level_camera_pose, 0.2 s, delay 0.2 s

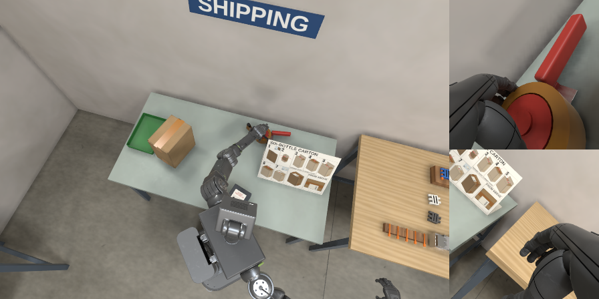R 677 1292 -100, -1 99 16, 19 -15 97, 53, tips 12 7 105, 18 72 106, 3 72 105, -10 72 102, -23 74 92. L 269 1583 815, 1 100 0, -51 0 -86, 81, tips 12 20 99, 17 -97 100, 3 -96 102, -11 -92 101, -24 -88 85. Base. Camera 2370, 0 91 40, 100 0 0
R669823225499599516519485597053t500500500i500500500m500500500r500500500l500500500 L567896454501600500449500414081t500500500i500500500m500500500r500500500l500500500 B500500500

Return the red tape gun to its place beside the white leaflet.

L567896453501600500449500414081t499503498i500497498m500496497r500496497l499495496
